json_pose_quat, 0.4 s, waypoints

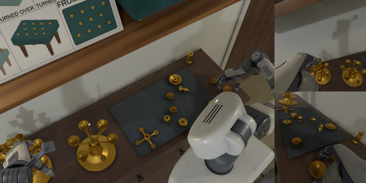R 319 -588 33, -21 35 -91, 86 50 0, 60, tips 15 9 124, 24 84 125, 7 84 125, -10 40 66, -22 39 60. L 400 361 521, 0 -34 -94, -100 0 0, 96, tips 15 12 123, 21 -106 124, 4 -106 125, -13 -107 122, -28 -104 102. Base. Camera -28 391 1351, 41 -39 -83, -68 -73 1
{"right": {"position": [0.319, -0.588, 0.033], "rotation": [0.182, -0.486, -0.848, -0.105], "gripper": 0.060, "thumb": [0.015, 0.009, 0.124], "index": [0.024, 0.084, 0.125], "middle": [0.007, 0.084, 0.125], "ring": [-0.010, 0.040, 0.066], "little": [-0.022, 0.039, 0.060]}, "left": {"position": [0.400, 0.361, 0.521], "rotation": [0.123, 0.698, -0.695, 0.124], "gripper": 0.096, "thumb": [0.015, 0.012, 0.123], "index": [0.021, -0.106, 0.124], "middle": [0.004, -0.106, 0.125], "ring": [-0.013, -0.107, 0.122], "little": [-0.028, -0.104, 0.102]}, "base": [0.000, 0.000, 0.000]}

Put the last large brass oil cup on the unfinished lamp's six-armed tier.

{"right": {"gripper": 0.046, "thumb": [0.015, 0.016, 0.124], "index": [0.024, 0.075, 0.125], "middle": [0.006, 0.075, 0.126], "little": [-0.021, 0.039, 0.060]}}
